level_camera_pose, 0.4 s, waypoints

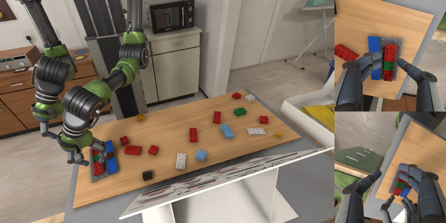R -419 426 419, 0 100 0, 71 0 71, 37, tips 0 -28 146, 12 26 146, -12 27 147. L -301 472 325, 4 100 3, -92 5 -39, 32, tips 0 23 144, 12 -26 146, -12 -26 146. Camera 547, -6 64 76, 100 9 0
R395606355500600500571500571037t500500500i500500500m500500500 L425618331504600503408505461032t500500500i500500500m500500500

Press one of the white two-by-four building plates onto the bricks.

L425617331504600503408505461038t500505502i500499500
